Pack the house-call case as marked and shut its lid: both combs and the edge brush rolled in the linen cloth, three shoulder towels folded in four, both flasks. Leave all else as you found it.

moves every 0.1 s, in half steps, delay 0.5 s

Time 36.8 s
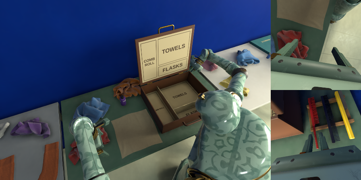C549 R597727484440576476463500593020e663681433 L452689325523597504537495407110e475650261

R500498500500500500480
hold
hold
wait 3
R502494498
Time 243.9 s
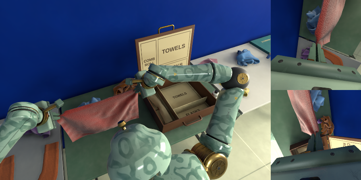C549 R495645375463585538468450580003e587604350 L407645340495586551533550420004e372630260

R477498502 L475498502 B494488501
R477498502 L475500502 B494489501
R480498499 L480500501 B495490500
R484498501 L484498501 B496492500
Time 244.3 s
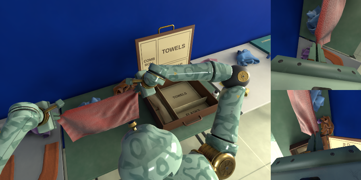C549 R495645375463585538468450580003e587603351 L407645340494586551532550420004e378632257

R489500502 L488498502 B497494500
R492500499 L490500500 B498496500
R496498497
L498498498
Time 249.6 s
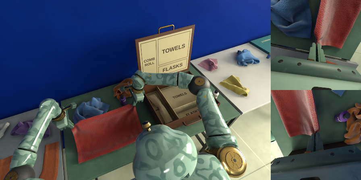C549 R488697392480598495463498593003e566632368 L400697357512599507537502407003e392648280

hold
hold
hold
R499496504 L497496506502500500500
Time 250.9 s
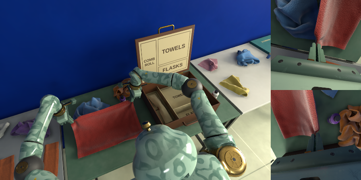C549 R485698401479598497463495593003e559635368 L396698365511599510537505407003e395649288

R491486521506502503500 L490484523508500503500
R494488515506502503500 L494488515506500503500
R497492508 L497494508
R500496502502500500500
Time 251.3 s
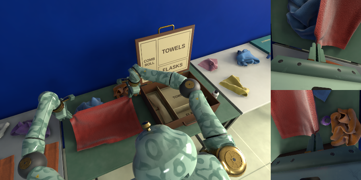C549 R482694408476597504463487592003e556634367 L394695372509598516537512408003e397649291

hold
hold
hold
hold
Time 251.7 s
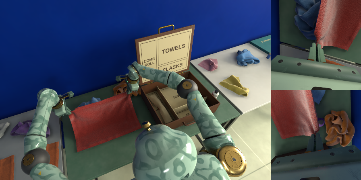C549 R480692412475596508464483592003e554634366 L392692377507598521536517408003e400648294

R502498498
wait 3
R503510496 L500508498
R503522492 L501520496
R504532488498500500500 L501530492500500500500
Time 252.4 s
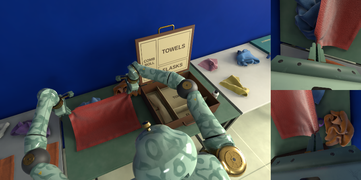C549 R480692412475596508464483592003e553634366 L392692377506598521536517408003e400648295

R507536483 L502536488498500498500e492510489
R507536479498500498500 L503536484
R510530477498500498500 L505528483498500500500
R508518475498500500500 L505518479
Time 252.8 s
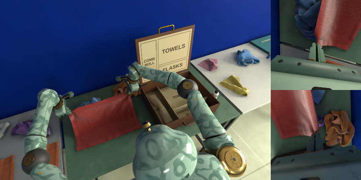C549 R480694412475596508464483592003e554634366 L392694376506598521536517408003e400648294

R510508473 L506508477
R511500469502500502500 L507502471502500500500
R512498465506500503500 L509500467504500501500
R514498464506500501500e528480500 L512498463506500501500
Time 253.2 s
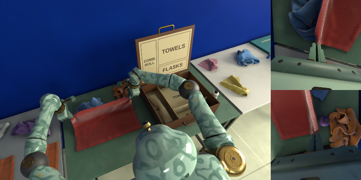C549 R482701408476597506463485592003e557637368 L392701374507598519537516408003e398651292

R514500464506500501500e529480498 L512498461508500503500
R514500462506500503500e526484500 L512498461508500503500
R514502464508500503500 L512500463508500503500
R513504468508500503500 L512504465508500503500
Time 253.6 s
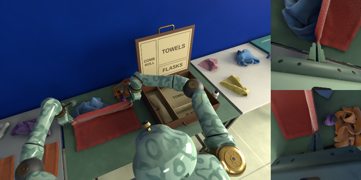C549 R484703402475596507464484592003e562637369 L394703369507598520537516408003e395652287

R513510468508498503500 L509510467510500502500
R513514468510500504500 L509514467510500504500
R513518470510500504500 L509516467510500504500
R513520472510500504500 L511520469510500504500
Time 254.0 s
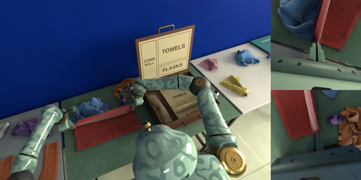C549 R486703394473595512464479591003e568633369 L396703361504597525536522409003e390652276

R511520471510500504500 L511520471510500504500
R511520471510500504500 L511520471510500504500
R513520472510500504500 L509520471510500504500
R512522474510500504500 L509522471510500504500
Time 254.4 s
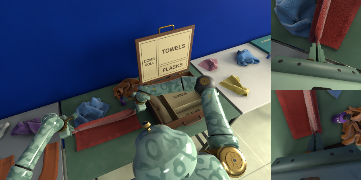C549 R489706387470594518465471589003e573631369 L399706354502595532536529411003e387654266

R512524474512500504500 L510522473509500506500
R512526476512500502500 L510524475511500506500
R510524477510500504500 L510526477512502504500
R509528479510500504500 L507528479510500504500
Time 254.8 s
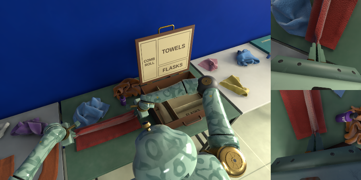C549 R491710381467591524465464587003e576632369 L401711348500592538535536414003e385656257

R509528481510500504500 L507528481510500504500
R507530483510500504500 L507530483510500504500
R506532485510500504500 L505530483510500504500
R506526489508502503500 L504526486508500503500
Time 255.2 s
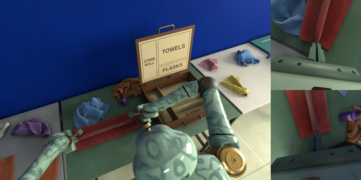C549 R494716376465588532466457584003e577634369 L403716342496589545534544417003e385658250

R503518492506502501500 L503518492506500503500
R503510496 L503510496
hold
R502502500500500500500
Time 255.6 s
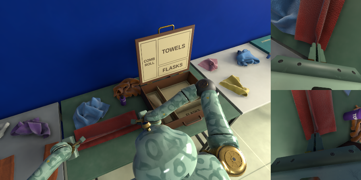C549 R495722372462585537467450580003e576638370 L404722338495586551533550420003e385659244

hold
Re498494500
hold
hold
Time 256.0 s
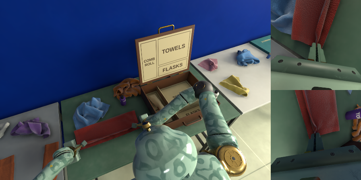C549 R496725371462583541469447579003e574642371 L405726337493584554532553421004e385660242

R500500498500500500510 L500500498500500500510
R501500496
R503500496 L501498496
R503498496500500500507 L501498496500500500506
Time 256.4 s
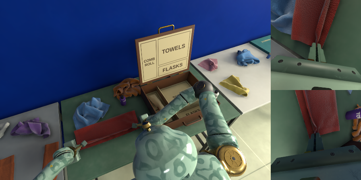C549 R496726371461583541469447579003e574642371 L405726337493584554532553421004e385660242

R501498496 L503498496
R501498496 L503500496
R501500496
hold
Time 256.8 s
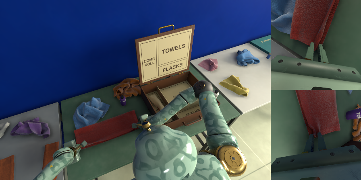C549 R496726370462583541469447579013e574641371 L405726337493584554532553421014e385660242

hold
hold
R506492491 L504490490
R509484483500500500503 L505482481500500500503
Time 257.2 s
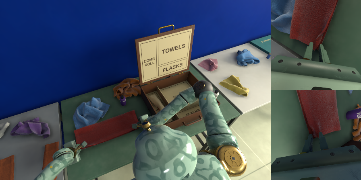C549 R496726370462583541469447579020e574641370 L405726336493584554532553421020e385660241

R511476480 L506476475
R513472480500498498505 L506474477498498500500
R512470488499494496500 L502474486495488493500
R509472497497490493508 L501474496492478489500
R506474503497488491500 L500474502490472486500
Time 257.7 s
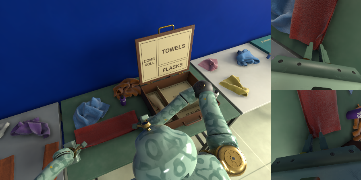C549 R497725369462583540469447579020e574641370 L406725335493584554532553421020e385660240

R505474505497488491503 L499476504488472486503
R505472505497486491500 L497476506488472486500
R505472505495486491503e510464489 L499476508490472486503
R505474507495488491500 L499480508490472486500
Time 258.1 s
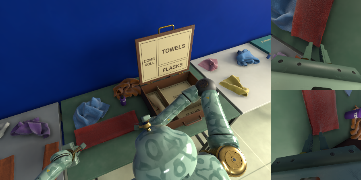C549 R499720365462584540466448578025e577637370 L406720331493585552536551422023e386657236

R505476507497488491500 L499482508490472484500
R505476507497486493500 L498482510488472484500e499488532
R505474507497486493505 L498484510488472486503
R503476507497488491500 L497488508490472488500
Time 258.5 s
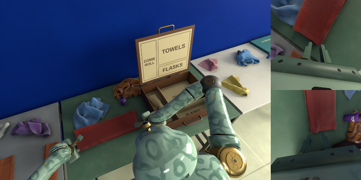C549 R500714366463587534456452575031e580630368 L406715332492590544556540428026e385657241

R501476506497488491503 L497494508490470486500
R499476504497488493500 L497498508490470488500
R499476504497488495503 L499500508491470492500
R498476502496486497500 L499498508491468492500
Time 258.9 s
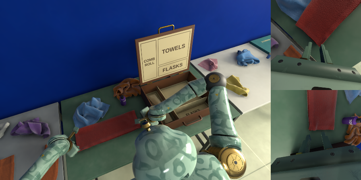C549 R501709368466590528446456572034e582624366 L406711334494594535574527439027e385656247

R497476504498488498503 L497498508491468494504
R497476504498488498500 L497500508493470495500
R497476504496488497500e501484492 L497500508493468495505
R499476504496488497500e503486492 L497502508491468494500
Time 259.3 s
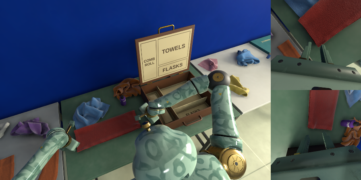C549 R501704369468592523437461567042e583620364 L405709336496596526588515455030e385655253

R500476502498488498505 L496502510491468494500
R498478502498488498500 L496502510491468494500
R497478504498488498503 L496500510493468495503
R497478504496488497500 L497502508493470495500
